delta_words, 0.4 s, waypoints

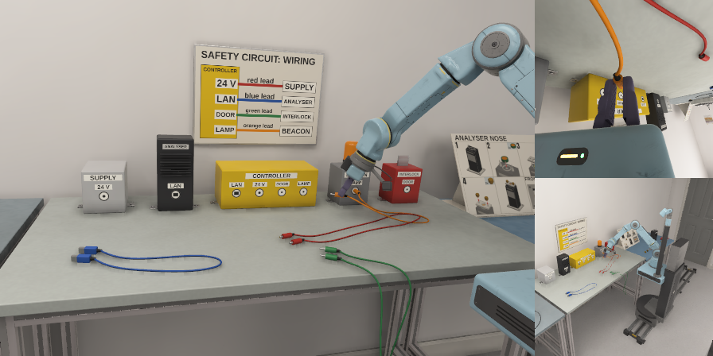R 230 322 1124, -42 90 11, -28 -1 -96, 11. Base. Camera 1230, 1 25 97, 100 -6 0

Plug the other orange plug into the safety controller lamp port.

R left 42 up 13 away 16 cw 26 close 11
